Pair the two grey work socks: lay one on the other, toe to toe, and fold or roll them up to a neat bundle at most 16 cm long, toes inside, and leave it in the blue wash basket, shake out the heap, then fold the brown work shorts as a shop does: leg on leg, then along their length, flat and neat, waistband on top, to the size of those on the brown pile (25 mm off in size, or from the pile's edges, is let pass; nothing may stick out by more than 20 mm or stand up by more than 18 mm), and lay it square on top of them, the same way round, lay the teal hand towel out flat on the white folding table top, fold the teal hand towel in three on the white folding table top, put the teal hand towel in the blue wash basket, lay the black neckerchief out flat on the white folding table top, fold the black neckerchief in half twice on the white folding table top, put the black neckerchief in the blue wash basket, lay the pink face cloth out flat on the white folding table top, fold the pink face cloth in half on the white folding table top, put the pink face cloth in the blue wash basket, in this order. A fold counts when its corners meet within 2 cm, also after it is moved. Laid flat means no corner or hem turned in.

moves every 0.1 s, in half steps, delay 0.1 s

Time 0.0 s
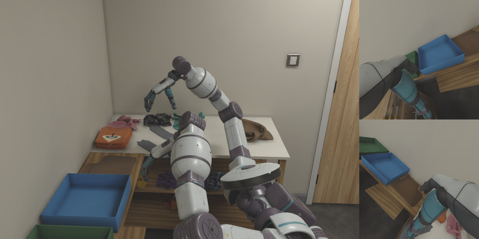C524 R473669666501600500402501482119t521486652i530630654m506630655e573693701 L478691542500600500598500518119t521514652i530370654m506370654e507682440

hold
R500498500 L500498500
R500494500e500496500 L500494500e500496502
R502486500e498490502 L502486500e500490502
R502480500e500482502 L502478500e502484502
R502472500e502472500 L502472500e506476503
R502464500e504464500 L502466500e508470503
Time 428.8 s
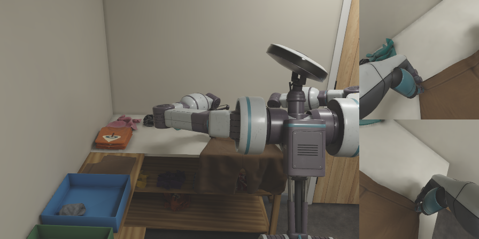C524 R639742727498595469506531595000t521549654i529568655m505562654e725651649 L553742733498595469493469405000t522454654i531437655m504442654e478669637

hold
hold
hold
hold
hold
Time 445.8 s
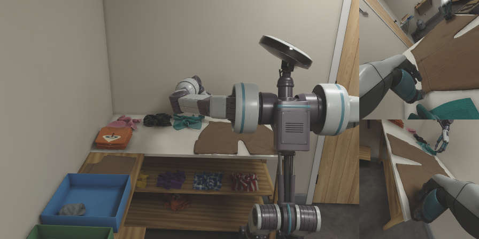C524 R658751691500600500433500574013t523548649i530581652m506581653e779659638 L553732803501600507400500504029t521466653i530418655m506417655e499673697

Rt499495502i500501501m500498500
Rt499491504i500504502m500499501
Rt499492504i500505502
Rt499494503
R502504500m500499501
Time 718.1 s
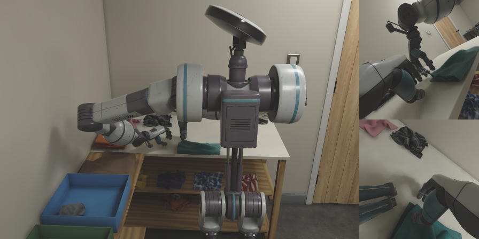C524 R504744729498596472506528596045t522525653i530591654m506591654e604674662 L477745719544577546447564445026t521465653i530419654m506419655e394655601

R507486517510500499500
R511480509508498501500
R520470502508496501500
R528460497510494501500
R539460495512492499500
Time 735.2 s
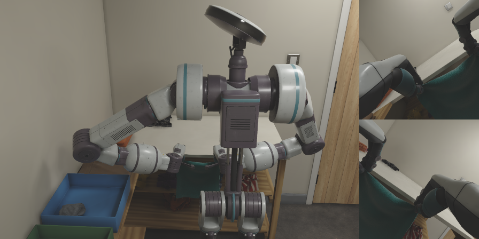C524 R552747657504581559498441581000t523546654i530562655m508560654e662698622 L499747661504581559488559420000t520454654i527433655m506436655e396672566

hold
hold
hold
hold
hold
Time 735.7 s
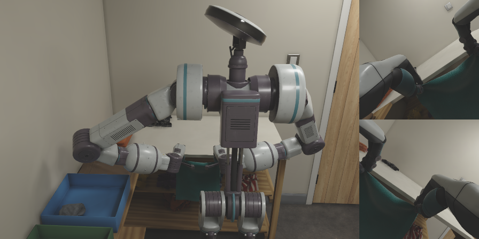C524 R552747657504581559498441581000t523546654i530562655m508560654e662698622 L499747661504581559488559420000t520454654i527433655m506436655e396672566

hold
hold
hold
hold
hold
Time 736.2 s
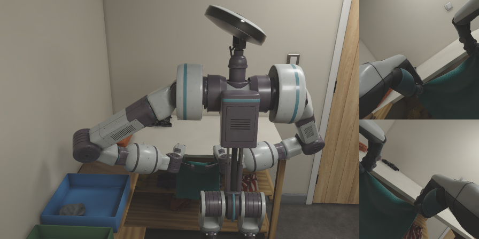C524 R552747657504581559498441581000t523546654i530562655m508560654e662698622 L499747661504581559488559420000t520454654i527433655m506436655e396672566

hold
hold
hold
hold
hold
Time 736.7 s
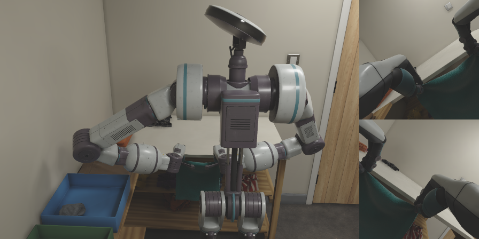C524 R552747657504581559498441581000t523546654i530562655m508560654e662698622 L499747661504581559488559420000t520454654i527433655m506436655e396672566

hold
hold
hold
hold
hold
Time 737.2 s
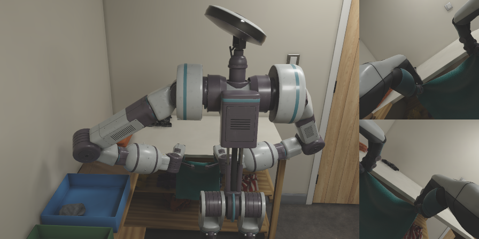C524 R552747657504581559498441581000t523546654i530562655m508560654e662698622 L499747661504581559488559420000t520454654i527433655m506436655e396672566

hold
hold
hold
hold
hold
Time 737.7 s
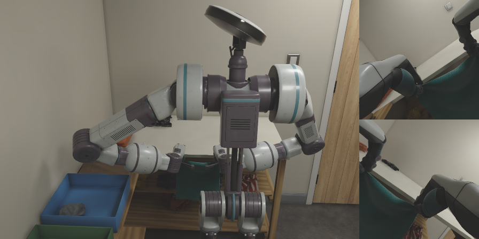C524 R552747657504581559498441581000t523546654i530562655m508560654e662698622 L499747661504581559488559420000t520454654i527433655m506436655e396672566

hold
hold
R501486506 L499488506
R501472512 L499474512498500500500
R504454520498500500500e509480517 L498456520
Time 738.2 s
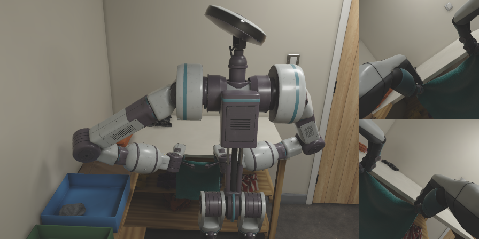C524 R552744659504581559498441581000t523546654i530562655m508560654e662698622 L498745662504581559488559420000t520454654i527433655m506436655e395671566

R506444527e510474523 L500444528496500500500
R505428535498500502500e514466527 L499428536
R504422541496500502500e511464529 L498422542496500500500
R506416545e511462533 L500418542
R506418545496502500500e509464533 L502418544496500502500
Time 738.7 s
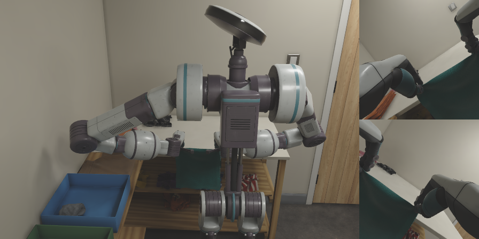C524 R553727668503583556499444583000t523546654i530562655m508560654e666689629 L498727671504583556488556418000t520454654i527433655m506436655e391663573

R504416545e507462533 L504416545
R504414547e505460535 L504414547
R504416547e507458535 L502418546
R504418549500500500500e505458533 L502420548498500500500
R503418553500500500500e505456533 L503420553
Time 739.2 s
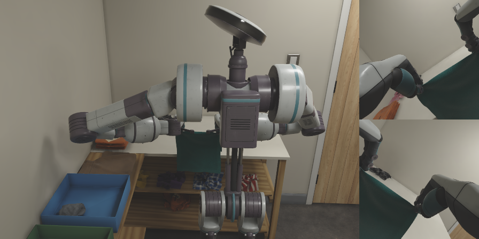C524 R554705679504583555499445583000t523546654i530562655m508560654e667679638 L499705683504584555488555417000t520454654i527433655m506436655e390657582

R505428555e505456531 L505428557
R505434561e505458529 L505436561
R504436567e508456525 L504438567
R506440573e508456523 L503440575502500500500
R507444579502500500500e508456521 L505444579
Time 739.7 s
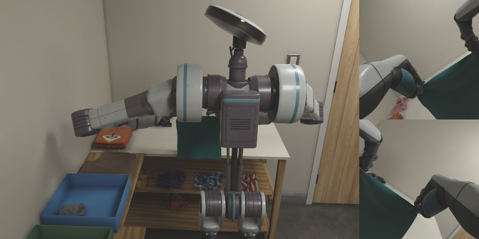C524 R555688696504584555499445584000t523546654i530562655m508560654e668667645 L500688700504584554488554417000t520454654i527433655m506436655e392657593

R507450583e508460521 L505452583
R506458587e507464517 L505460585504500500500
R506472587504500500500e505472512 L506474587
R508482587e503476510 L506482587504500498500
R508492589504498500500e501480510 L506490589504500498500
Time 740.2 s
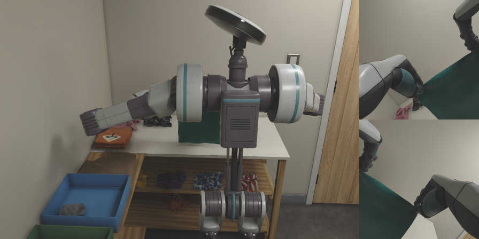C524 R557678718504583556499444583000t523546654i530562655m508560654e669659650 L502679722504583556488556418000t520454654i527433655m506436655e399663606

R508492591504498500500e499484510 L504492589
R507494583504500500500e495486510 L505496585504500500500
R506496573504500500500e493490509 L506498573506500499500
R503500556504500500500e493494505 L503500554
R503502538e496498504 L503502538
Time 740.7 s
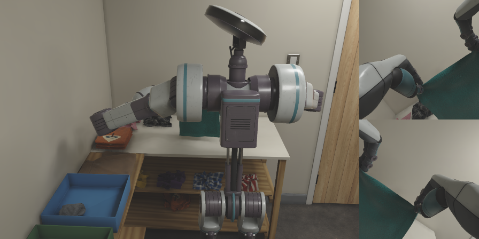C524 R558677738504581558499442582000t523546654i530562655m508560654e667655653 L503678742504581558488558419000t520454654i527433655m506436655e407668617

R500500518 L500500520
hold
hold
hold
R500500500
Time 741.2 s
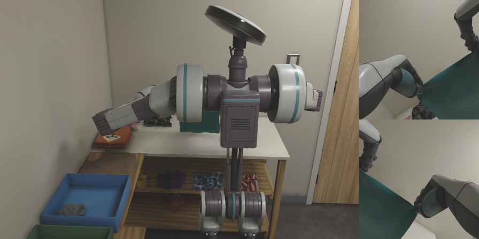C524 R558677740504581559499441581000t523546654i530562655m508560654e667655653 L503678745504581559488559420000t520454654i527433655m506436655e408668619

hold
hold
hold
hold
hold
